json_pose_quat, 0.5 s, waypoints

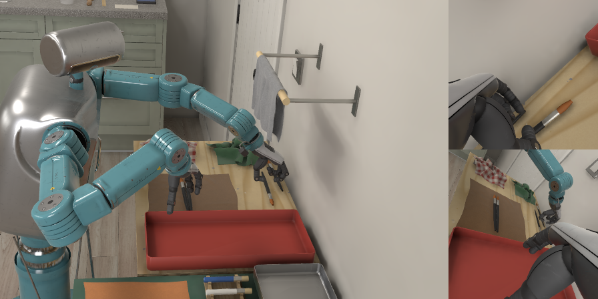R 401 -326 173, 0 0 -100, 57 82 -1, 96, tips 15 -12 123, 21 106 124, 4 106 125. L 701 -29 42, 0 0 -100, -100 0 0, 13, tips 17 -26 106, 17 -66 108, 7 -44 74. Base. Camera 262 -1662 1019, 15 87 -46, 99 -14 8
{"right": {"position": [0.401, -0.326, 0.173], "rotation": [0.001, -0.296, -0.955, 0.003], "gripper": 0.096, "thumb": [0.015, -0.012, 0.123], "index": [0.021, 0.106, 0.124], "middle": [0.004, 0.106, 0.125]}, "left": {"position": [0.701, -0.029, 0.042], "rotation": [0.001, 0.705, -0.709, 0.002], "gripper": 0.013, "thumb": [0.017, -0.026, 0.106], "index": [0.017, -0.066, 0.108], "middle": [0.007, -0.044, 0.074]}, "base": [0.000, 0.000, 0.000]}

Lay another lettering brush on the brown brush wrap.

{"left": {"position": [0.703, -0.029, 0.039], "rotation": [-0.001, 0.706, -0.709, -0.002], "gripper": 0.011, "thumb": [0.017, -0.029, 0.106], "index": [0.018, -0.065, 0.107], "middle": [0.007, -0.043, 0.074]}}
